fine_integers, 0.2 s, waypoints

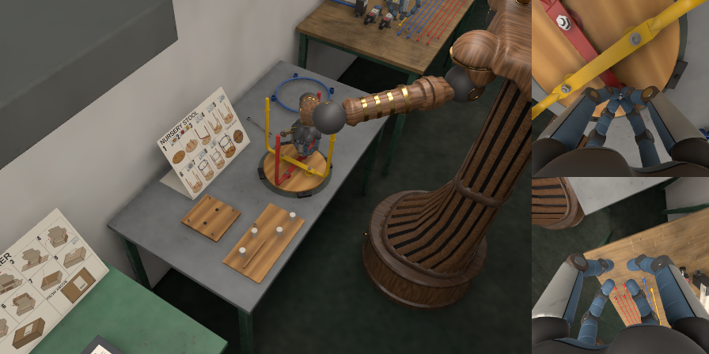R 539 -487 388, 0 0 -100, 43 -90 0, 40, tips 0 -30 179, 30 0 179, 0 30 179, -29 0 178. L 610 276 57, 0 0 -100, 98 18 0, 10, tips 0 16 181, 14 -1 180, 0 -14 180, -13 0 179. Base. Camera -42 1617 1579, 35 -55 -75, -84 -54 1
53919,-48708,38764,-30615,-6925,17,3990,0,-2980,17858,2997,-19,17870,-9,2970,17851,-2926,-12,17846,60999,27553,5664,-20082,-24102,-32,987,0,1576,18086,1356,-86,17980,28,-1371,17985,-1286,39,17883,0,0,0

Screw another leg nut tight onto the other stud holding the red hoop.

53950,-48685,38804,-30618,-6927,15,4000,0,-2984,17856,3010,-19,17867,-8,2980,17847,-2938,-6,17843,61033,27606,5350,-24634,-19379,23,1794,0,1991,18212,1300,-32,17942,30,-1675,18045,-1347,-59,18025,6,-9,1
